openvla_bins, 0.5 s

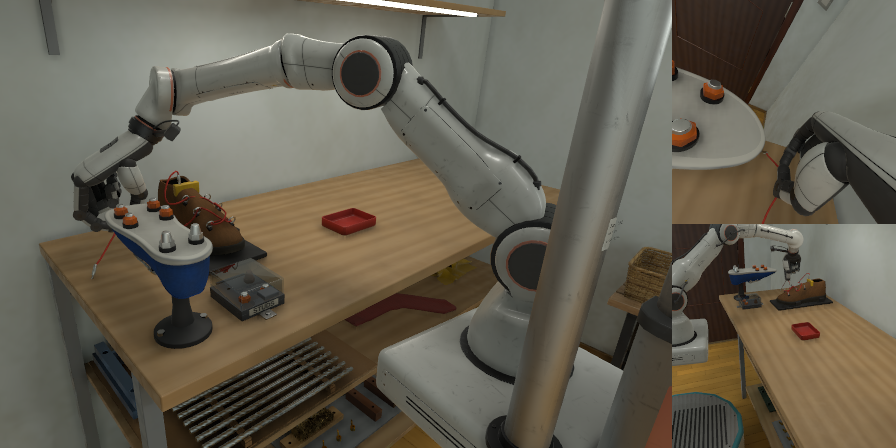R -432 12 896, -2 92 39, -91 14 -39, 0, tips 25 58 156, 27 75 157, 9 64 89, -14 61 80, -31 59 72. Base. Camera 445, 4 -93 -37

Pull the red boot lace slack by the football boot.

117 147 159 127 130 130 0 128 128 128 128 128 128 128 128 128 128 128 128 128 128 128 128 128 128
